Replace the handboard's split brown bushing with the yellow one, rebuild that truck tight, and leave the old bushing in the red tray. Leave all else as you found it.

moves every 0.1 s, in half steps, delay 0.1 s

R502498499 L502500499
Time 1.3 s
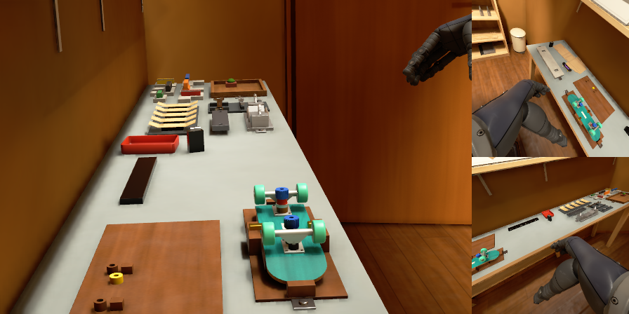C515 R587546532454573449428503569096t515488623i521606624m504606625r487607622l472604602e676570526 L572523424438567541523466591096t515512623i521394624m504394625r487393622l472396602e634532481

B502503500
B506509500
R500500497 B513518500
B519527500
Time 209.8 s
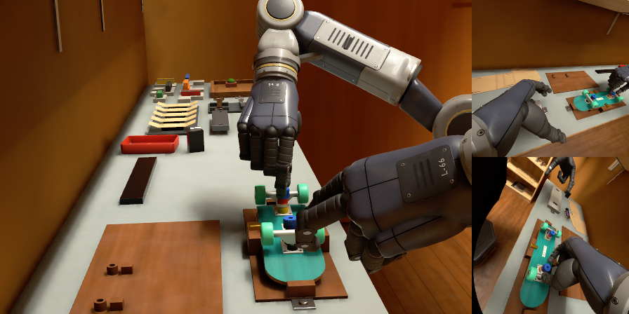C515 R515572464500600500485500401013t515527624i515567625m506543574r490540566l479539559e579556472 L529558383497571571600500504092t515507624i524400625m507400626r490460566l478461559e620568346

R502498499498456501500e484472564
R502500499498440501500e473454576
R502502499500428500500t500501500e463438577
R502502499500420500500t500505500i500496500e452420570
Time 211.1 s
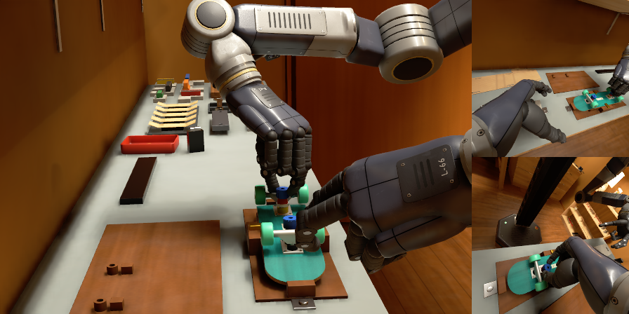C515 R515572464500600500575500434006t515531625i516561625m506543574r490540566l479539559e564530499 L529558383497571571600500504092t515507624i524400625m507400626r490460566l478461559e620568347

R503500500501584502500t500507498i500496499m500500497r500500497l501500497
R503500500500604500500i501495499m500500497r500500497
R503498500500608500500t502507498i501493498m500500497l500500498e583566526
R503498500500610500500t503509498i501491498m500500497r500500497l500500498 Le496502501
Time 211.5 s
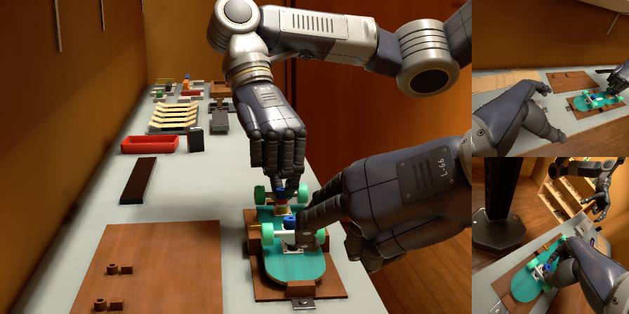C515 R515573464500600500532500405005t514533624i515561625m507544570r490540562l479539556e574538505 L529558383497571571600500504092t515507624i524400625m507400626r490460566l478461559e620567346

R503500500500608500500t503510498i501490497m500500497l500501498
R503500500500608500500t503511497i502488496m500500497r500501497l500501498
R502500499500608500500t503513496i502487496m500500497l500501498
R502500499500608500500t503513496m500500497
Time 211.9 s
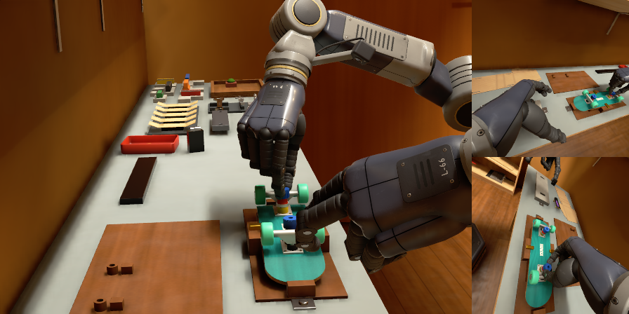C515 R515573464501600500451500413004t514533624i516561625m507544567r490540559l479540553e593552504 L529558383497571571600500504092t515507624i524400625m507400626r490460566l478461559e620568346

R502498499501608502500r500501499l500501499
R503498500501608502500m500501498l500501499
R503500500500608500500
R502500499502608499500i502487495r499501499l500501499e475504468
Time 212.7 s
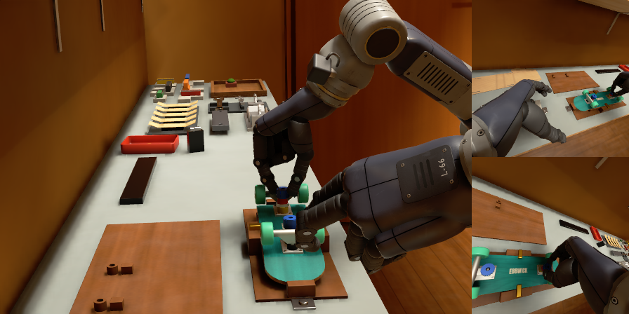C515 R515573464500600499418500557004t515533624i516561625m507545563r490542556l478542551e594562486 L529558383497571571600500504092t515507624i524400625m507400626r490460566l478461559e620568346

R503498497503546500500e460484487
R502496499500532500500e476494476
R500496500498528501500e496512435
R502498499500528500500e508516414
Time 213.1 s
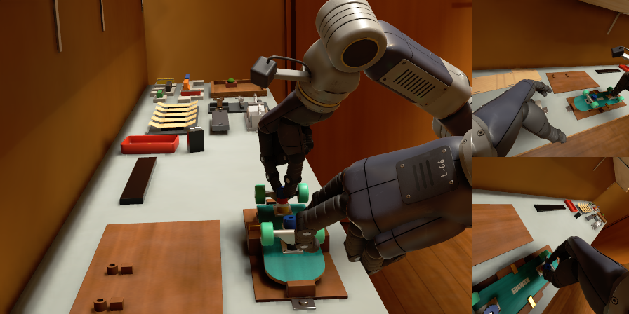C515 R515572464499600500451500587004t515533624i516561625m507545563r490542556l478542551e585559480 L529558383497571571600500504092t515507624i524400625m507400626r490460566l478461559e620568346

R503498500500528500500e506508415
R501498502500528500500e503502424
R501498502500530500500e497496423
R501498502500540500500e492486414
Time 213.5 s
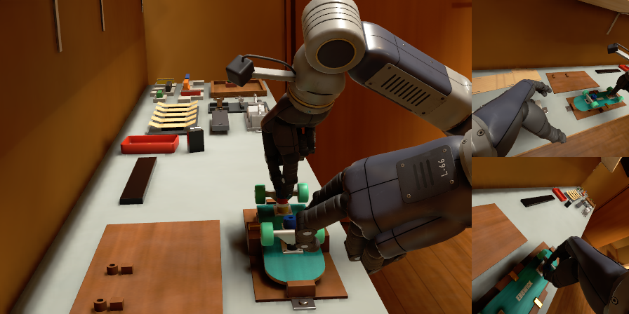C515 R515572464500600500474500597004t515533624i516561625m507545563r490542556l478542551e586561457 L529558383497571571600500504092t515507624i524400625m507400626r490460566l478461559e620568346

R503498500500546500500e488474410
R503498500500548500500e483466417
R503498500500552500500e479458423
R503498503500566500500e465438417
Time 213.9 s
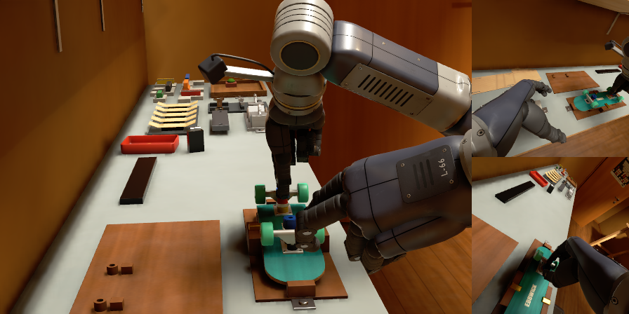C515 R515573464500600500504500600004t515533624i516561625m507545563r490542556l478542551e584556443 L529558383497571571600500504092t515507624i524400625m507400626r490460566l478461559e620568346

R503498503502582499500e449412414
R503498500502566499500t501507498i501494498e456418437
R504496499500530500500t500501500i500501500
R504496502t500498500i500501500e494484490
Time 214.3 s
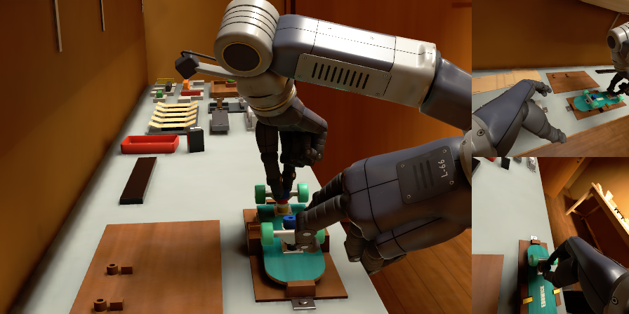C515 R515573464500600500553500585004t515533624i516561625m507545563r490542556l478542551e575540426 L529558383497571571600500504092t515507624i524400625m507400626r490460566l478461559e620568347

Rt500497500i500502500
R503498503500476500500t500497500i500503500e518504484
R503498503500432500500t500497500i500503500
R503498500500402500500t500497500i500501500m500500502r500499502l500499501e578560496
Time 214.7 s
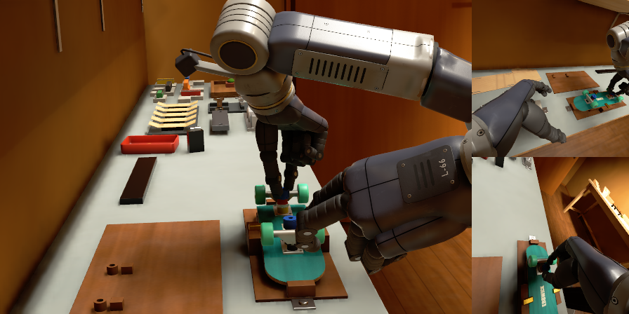C515 R515572464500600500549500587009t515530624i516564625m507545563r490542556l478542551e576539423 L529558383497571571600500504092t515507624i524400625m507400626r490460566l478461559e620568347

R503496500501392502500i500501500m500499506r500500504l500498504
R503496503500392500500m500498507r500499503l501497504
R503498503500392500500t500499500i499501500m500500505r500499506l501499505
R501498502500392500500m499501504e554548544
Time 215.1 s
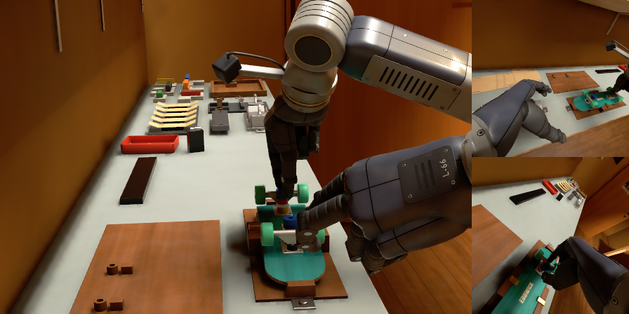C515 R515572464500600500473500596012t515528624i516566625m507543568r490541559l478540554e593553426 L529558383497571571600500504092t515507624i524400625m507400626r490460566l478461559e620568347

R501498502500392500500m499501504r500499504l500500503
R501498502500392500500m500500502r500500502l501499502
R503498500500392500500m500500502r500500502l500500502
R503498500500392500500m500500502l501500502
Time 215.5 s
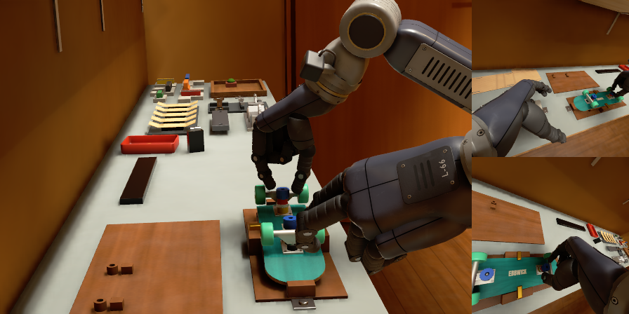C515 R515571464500600500410500544013t515527624i515567625m506544572r490540564l478539558e602562437 L529558383497571571600500504092t515507624i524400625m507400626r490460566l478461559e620568347

R501502502497392500500
R501504502497390500500e433482521
R503502500499390498500
R501500502500404500500
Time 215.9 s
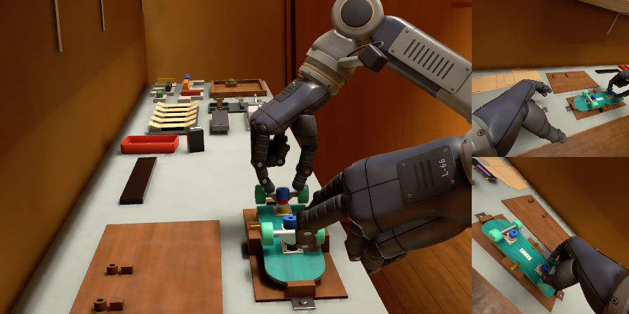C515 R515571464500600500407500464013t515527624i515567625m506544574r490540566l479539560e593561443 L529558383497571571600500504092t515507624i524400625m507400626r490460566l478461559e620568347

R503500503497426500500
R504500502499442498500
R501498502500448500500
R498498501500452500500e479498558
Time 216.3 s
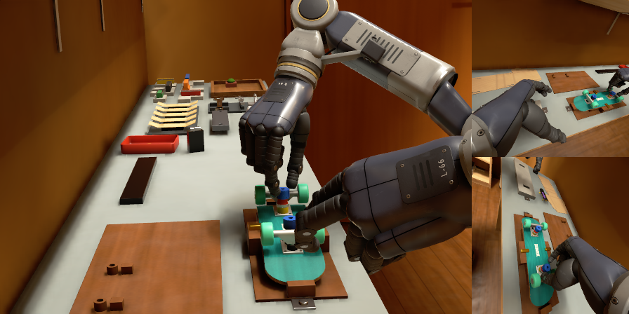C515 R515572464500600500444500417013t515527624i515567625m506544574r490540566l479539560e581556450 L529558383497571571600500504092t515507624i524400625m507400626r490460566l478461559e620568347

R500498500500460500500e498510589
R504502502499466498500e507508587
R504502499499468498500e500500574
R504502499500468500500e497494564
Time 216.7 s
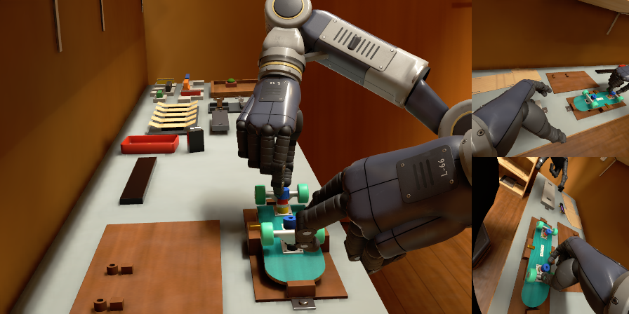C515 R515572464500600500474500403013t515527624i515567625m506544574r490540566l479539560e579557465 L529558383497571571600500504092t515507624i524400625m507400626r490460566l478461559e620568347

R502500499498468501500e494488558
R500500500498468501500e489484555
R502500499500456500500e483472565
R502498499500438500500e470452579
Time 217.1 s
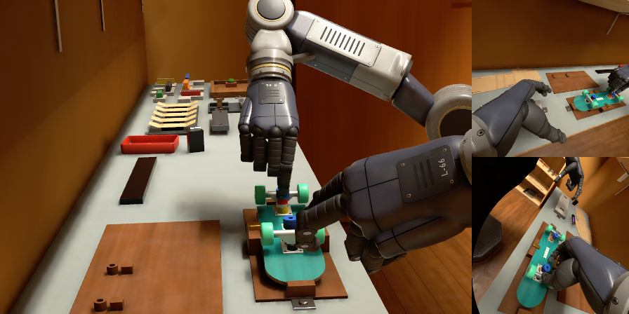C515 R515572464500600500499500400013t515527624i515567625m506544574r490540566l479539560e577555479 L529558383497571571600500504092t515507624i524400625m507400626r490460566l478461559e620568347

R503500500500428500500t500503500i500499500e462434578
R503502500500420500500t500505500i501496500e453418567
R502502499500410500500t500505500e443400550
R503500500499430498500t500505500i500496500e453416528
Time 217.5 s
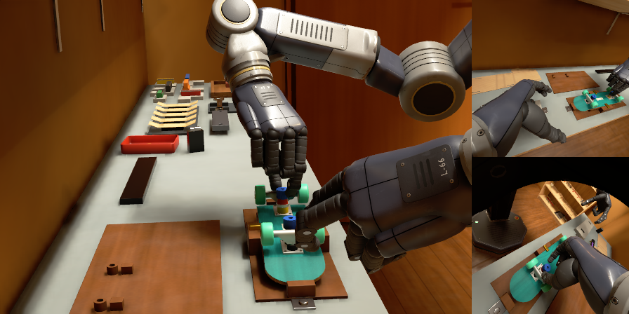C515 R515572464500600500551500414010t515529624i515566625m506544574r490540566l479539560e570541495 L529558383497571571600500504092t515507624i524400625m507400626r490460566l478461559e620568347

R503500500499468498500t500504500i500496500
Rt500502500i500496500
Rt500503499i500498499
Rt500509497i501493498m500500498r500500498l500500498
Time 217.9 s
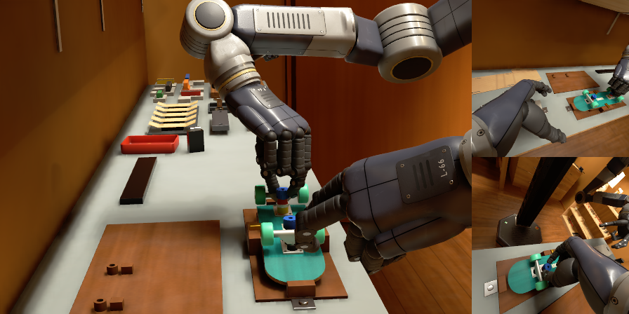C515 R515572464500600500576500434006t515532625i515562626m506544574r490540566l479539560e564530499 L529558383497571571600500504092t515507624i524400625m507400626r490460566l478461559e620568347

R502500499500524500500t501514495i502489496m500500497r500500497e516506515
R502500499500568500500t501515495i502488496l501500497
R504500499500600500500i502487496m500500497r500500497l501501497e571554539
R504498502501608502500m500500497r500500497
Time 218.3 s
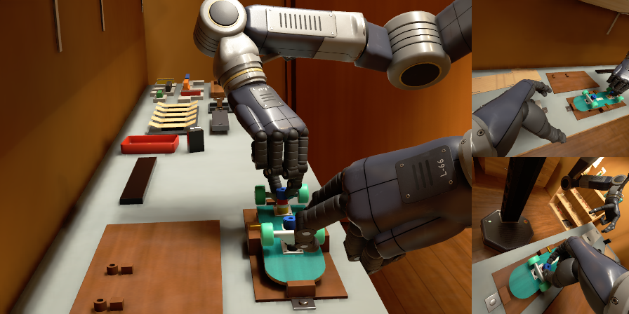C515 R515573464501600500549500413003t515534624i516561625m506544571r490540563l479539557e568533502 L529558383497571571600500504092t515507624i524400625m507400626r490460566l478461559e620568347

R503500500500608500500t503514496m500500497l500500498
R502500499498608501500m500500497r500500497l500500498
R502500499500608500500
R503500500500608500500m500500497r500501497l500501498
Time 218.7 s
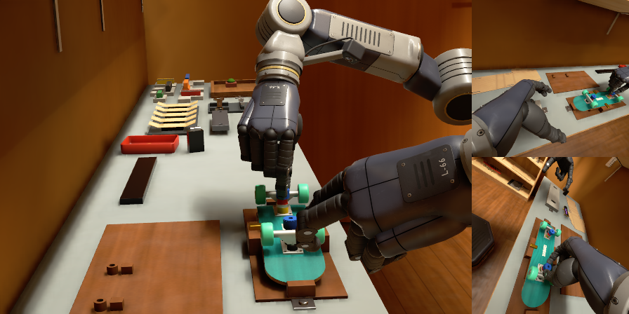C515 R515573464500600500468500405003t515534624i516561625m506544568r490540560l479540554e587548505 L529558383497571571600500504092t515507624i524400625m507400626r490460566l478461559e620568347

R503500500500608500500e562550462
R502500499500608500500t502513496m500500497r500501498l500501498
R502498499500608500500
R502498499502608499500
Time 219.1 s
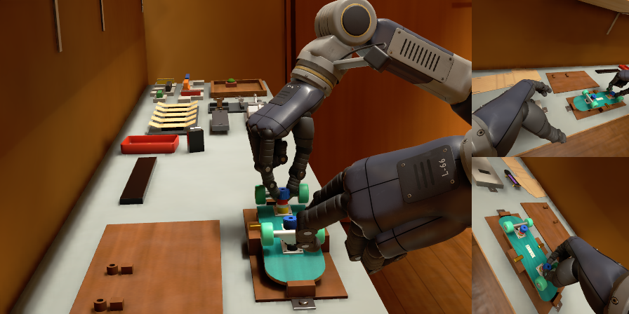C515 R515573464500600499408500460003t515534624i516561625m507544565r490541557l478541552e601560497 L529558383497571571600500504092t515507624i524400625m507400626r490460566l478461559e620568347

R500500500502608499500m500501498r500501499l500501499
R501500502503610500500e464500473
R503500500503610500500
R501500502502608499500r499501499
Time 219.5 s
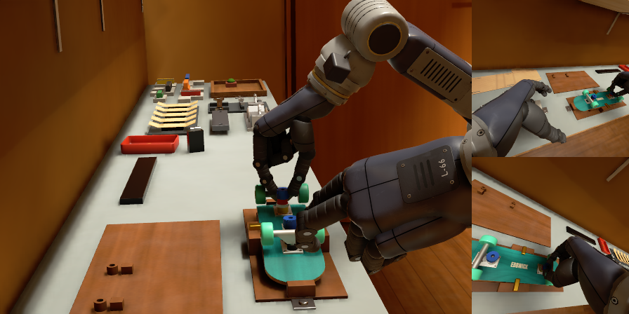C515 R515573464500600499409500541004t515534624i516561625m507545563r490542556l478542551e599563488 L529558383497571571600500504092t515507624i524400625m507400626r490460566l478461559e620568347

R501498502500590500500
R502498499501560502500
R500496500501538502500
R500496500500530500500e490504448
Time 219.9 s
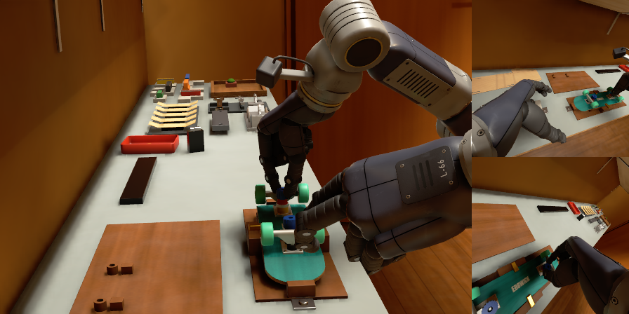C515 R515573464499600500447500585004t515534624i516561625m507545562r489542556l478542551e586559482 L529558383497571571600500504092t515507624i524400625m507400626r490460566l478461559e620568347

R500496500500528500500e505516414
R503498500500530500500e508512408
R503500500500530500500e503504418
R503500500500532500500e499496419
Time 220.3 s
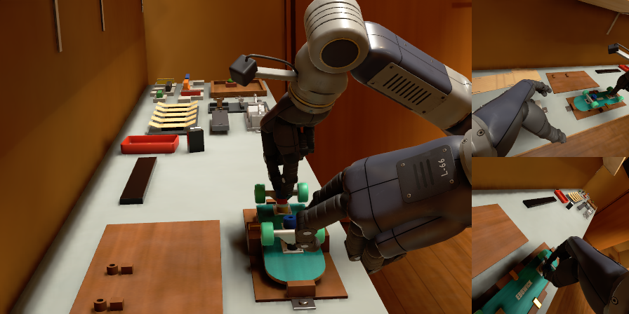C515 R515572464499600500468500595004t515534624i516561625m507545562r489543556l478542551e586561466 L529558383497571571600500504092t515507624i524400625m507400626r490460566l478461559e620568347

R501498502500540500500e493486413
R501498502500546500500e488476413
R503498500500548500500e485468418
R504498502500548500500e480460425
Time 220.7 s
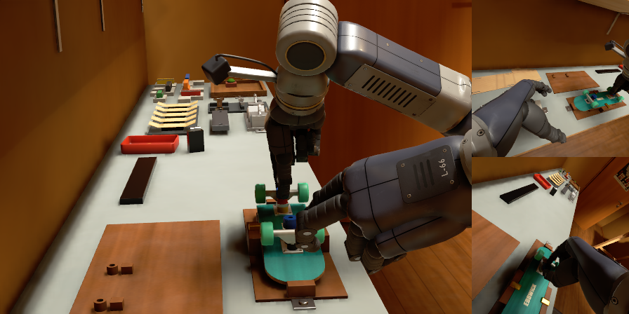C515 R515573464499600500499500600004t515534624i516561625m507545562r489543556l478542551e585558448 L529558383497571571600500504092t515507624i524400625m507400626r490460566l478461559e620568347

R503498503500562500500e467442420
R503500503500580500500e449416414
R503500500502570499500t502508498i501493498e452416433 Le497500497
R504498499502536499500t500501500i500499500
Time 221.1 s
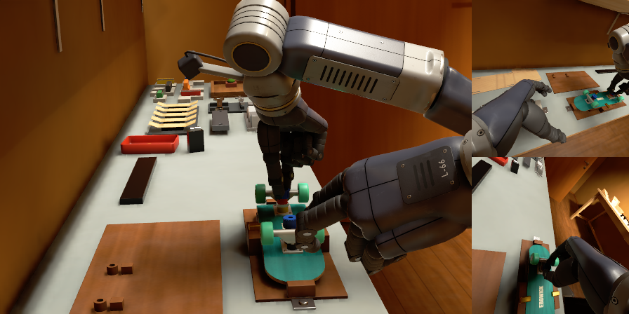C515 R515573464500600500548500588004t515534624i516561625m507545562r489543556l478542551e578545430 L529558383497571571600500504092t515507624i524400625m507400626r490460566l478461559e620568347

R504496502t500499500i500501500e492482488
Rt500498500i500503500
R503498503500480500500t501497500i500504500e515502487
R503498503500438500500t500497500i500504500e550528481
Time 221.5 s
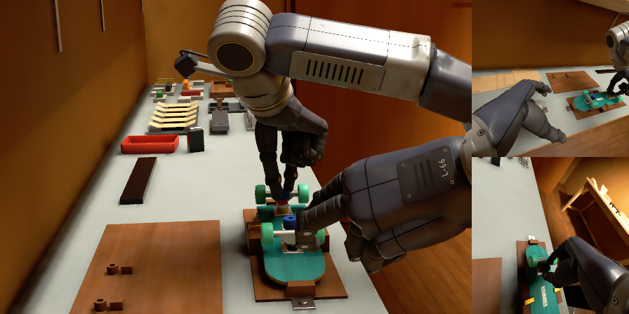C515 R515572464500600500551500586009t515531625i516564625m507545562r489543556l478542551e576539424 L529558383497571571600500504092t515507624i524400625m507400626r490460566l478461559e620568346

R504498502500406500500i500502500
R504496502500396500500t500497500m500499503r500499502l500499502
R501496502500396500500i499500500m500498507r500499503l500499503
R501498502500396500500m500499508r500498507l501498506e563552533
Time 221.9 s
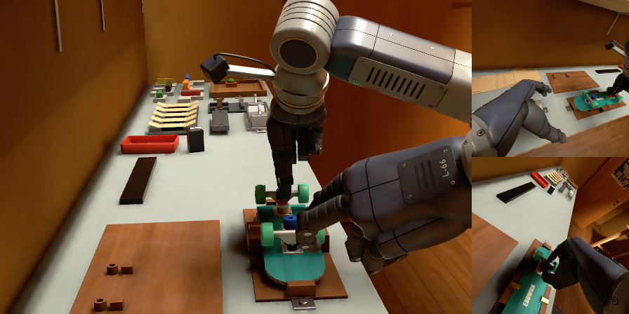C515 R515572464500600500487500599012t515528625i516566625m507544564r490542557l478541552e589549424 L529558382497571571600500504092t515507624i524400625m507400626r490460566l478461559e620568346

R501500502500396500500m500498505l501499504
R501500502500396500500m500499504
R501500502500396500500m500500502r500500502l500500502
R501502502500396500500m500500502r500500502
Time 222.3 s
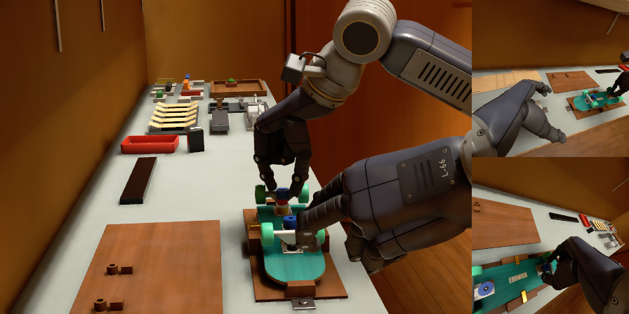C515 R515572464500600500420500560012t515527625i515566625m507542571r490540563l478540556e601560433 L529558383497571571600500504092t515507624i524400625m507400626r490460566l478461559e620568347

R501502502499396498500i500501500m500501502
R503502500499396498500r500500502l501500501
R503502500497396500500l501500501e448488519
R501502502497396500500m499501501
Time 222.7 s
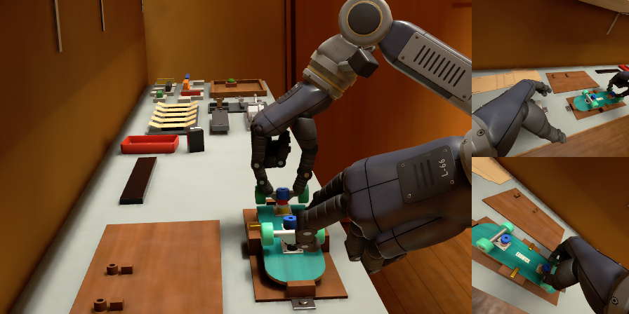C515 R515572464501600501401501484013t516527625i515567626m507543573r490540565l478540558e599563442 L529558383497571571600500504092t515507624i524400625m507400626r490460566l478461559e620568347

R501502502498396501500l500499501
R500504503500396500500t497500499
R501502504499416498500t496499500i500499500
R502500506499458498500
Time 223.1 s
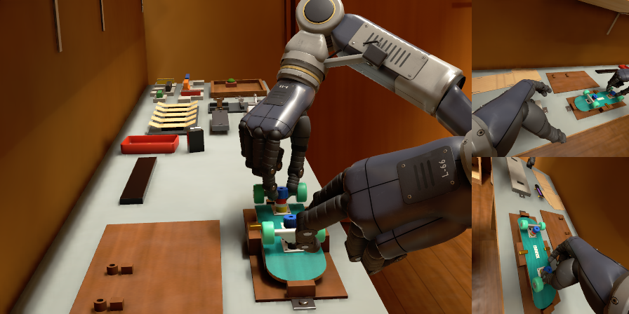C515 R515573463499600501441500420012t517528624i515568626m506544574r490540566l478539559e584558448 L529558383497571571600500504092t515507624i524400625m507400626r490460566l478461559e620568346

R504498502499488498500l501500500
Rt499498500
Rt499498500
Rt500499500
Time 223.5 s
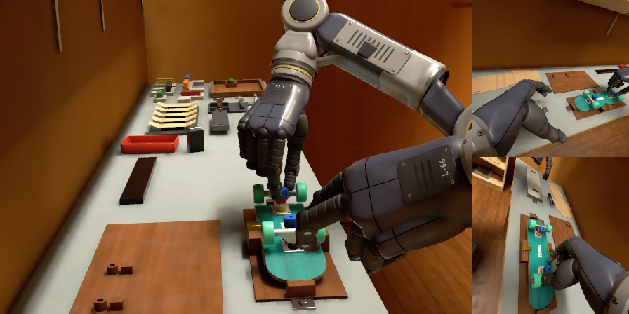C515 R515573464500600500450500413013t514527624i515567626m506544574r490540566l479539559e580556451 L529558383497571571600500504092t515507624i524400625m507400626r490460566l478461559e620568346

hold
Rt501499500
hold
R500500503
R497500505t501502500i500496500e492494497
R497500505t500504500i500494500
hold
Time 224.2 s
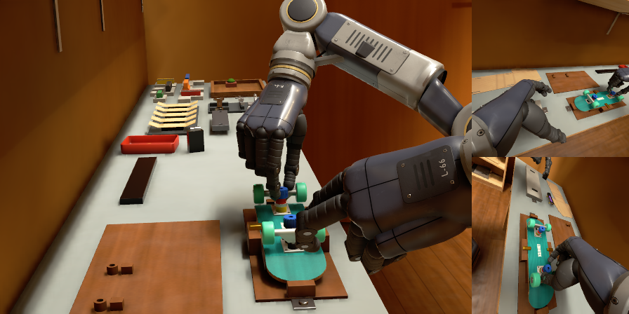C515 R514573464500600500450500413013t516527624i515566626m506544574r490540566l479539559e579555451 L529558383497571571600500504092t515507624i524400625m507400626r490460566l478461559e620568346

Rt499504500i500494500
Ri501494500
Rt499499500i500497500
Rt500506498i501493497m500500499
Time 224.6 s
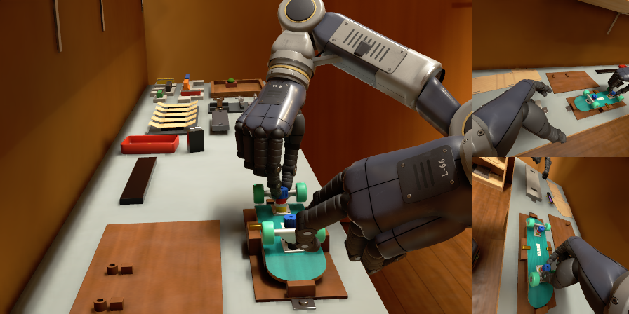C515 R514573465500600500450500413006t515531624i515561626m506544574r490540566l479539559e578555450 L529558383497571571600500504092t515507624i524400625m507400626r490460566l478461559e620568346

Rt501513496i502486494m500500497r500500497l500500498
Rt502519494i503482493l501500497
Rm500500497
Rm500500497r500500497l501501497
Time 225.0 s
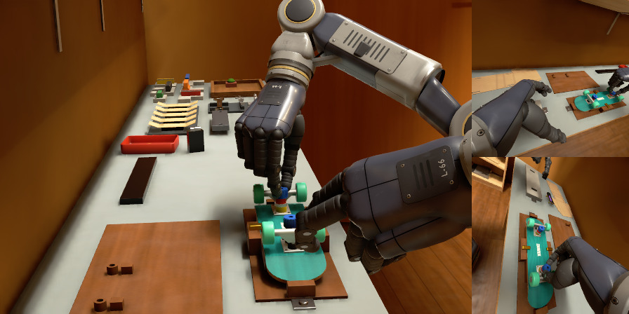C515 R514573465500600500450500413005t515532624i516558625m506544572r490540563l479539557e579555450 L529558383497571571600500504092t515507624i524400625m507400626r490460566l478461559e620568346

Ri503483493m500500497
Rm500500497r500500497l500500498
Rm500500497r500501497l500500498
hold
Rm500500497r500501497l500501498
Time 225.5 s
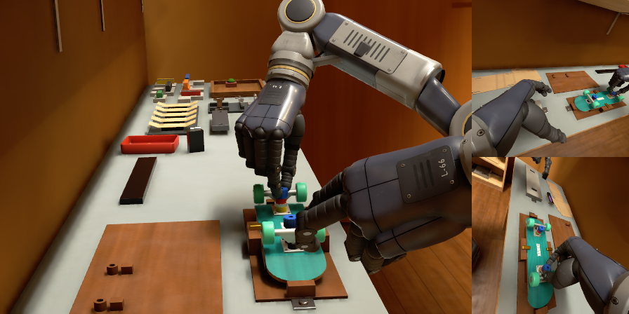C515 R514573465500600500450500413005t515532624i516558625m506544568r490540560l479540554e579555450 L529558383497571571600500504092t515507624i524400625m507400626r490460566l478461559e620568346

R503500503
Rm500500497r500501498l500501498
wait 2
R501500502500532500500m500501499r500501499l500501499
R501500502500566500500
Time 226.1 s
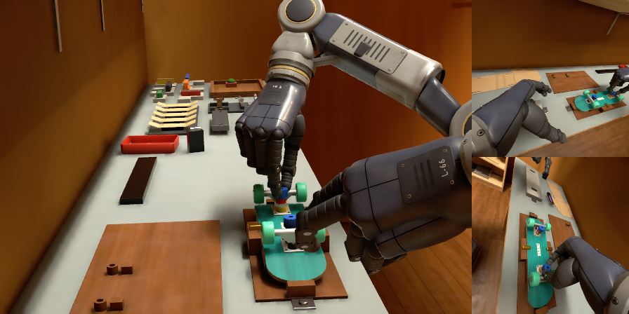C515 R514573465500600500450500413004t515532624i516559625m506545564r490542557l478541551e579555451 L529558383497571571600500504092t515507624i524400625m507400626r490460566l478461559e620568346

R503500500500576500500
R503500500500572500500e553520473
R501498502501544502500
R501498502501514502500
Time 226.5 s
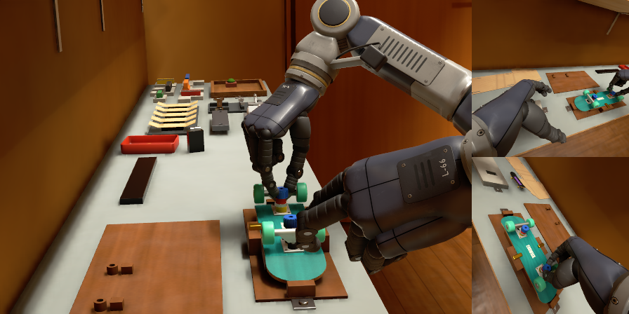C515 R514573465500600499413500451005t514532624i516559625m506545563r490542556l478542551e589560445 L529558383497571571600500504092t515507624i524400625m507400626r490460566l478461559e620568346

hold
hold
R503500500500518500500t504517494
R503500500500538500500
